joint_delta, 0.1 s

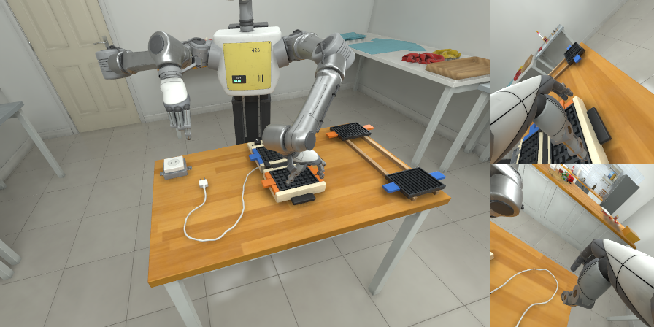R joints 80 62 -60 115 68 -76 57, 677 -161 1129, 1 0 -100, 96 27 1, 29, tips 13 19 134, 17 82 135, 7 47 80, -11 43 71. L joints 97 32 -118 56 -71 97 -38, 654 208 911, -15 -3 -99, 35 -94 -2, 104, tips 9 10 133, 26 -112 135, 7 -113 135, -11 -44 71. Torso joints 712. Base. Camera 1296 59 1475, -79 -7 -61, -5 100 -6

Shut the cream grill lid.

R500501501501501500500499t500500500i500500500m500500500r500501500 L491489498467496499482500t500500500i500500500m500500500r500500500 B500500500
